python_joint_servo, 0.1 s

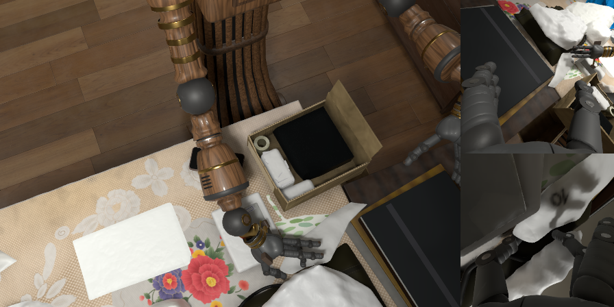R joints 33 2 37 54 -37 -119, 754 -158 784, 65 45 -61, -9 85 53, 49, tips 0 -34 145, 23 99 132, 0 33 146, -23 99 132. L joints 20 23 85 63 -69 56, 677 261 976, 55 -59 -59, -58 -78 24, 126, tips 0 76 145, 23 -74 147, 0 -74 147, -23 -74 147. Torso joints 840. Camera 888 -398 2257, -33 13 -94, 37 93 0
right.servo_j([0.579, 0.042, 0.653, 0.947, -0.648, -2.075])
right.gripper.move(0.049)
right.move_thumb(0.000, -0.034, 0.145)
right.move_index(0.023, 0.099, 0.132)
right.move_middle(0.000, 0.033, 0.146)
right.move_ring(-0.023, 0.099, 0.132)
left.servo_j([0.349, 0.395, 1.482, 1.094, -1.210, 0.979])
left.gripper.move(0.126)
left.move_thumb(0.000, 0.076, 0.145)
left.move_index(0.023, -0.074, 0.147)
left.move_middle(0.000, -0.074, 0.147)
left.move_ring(-0.023, -0.074, 0.147)
torso.move(0.840)

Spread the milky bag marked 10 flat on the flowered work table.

right.servo_j([0.579, 0.037, 0.652, 0.943, -0.646, -2.072])
right.move_index(0.023, 0.103, 0.129)
right.move_ring(-0.023, 0.104, 0.128)
left.servo_j([0.350, 0.395, 1.481, 1.094, -1.210, 0.978])
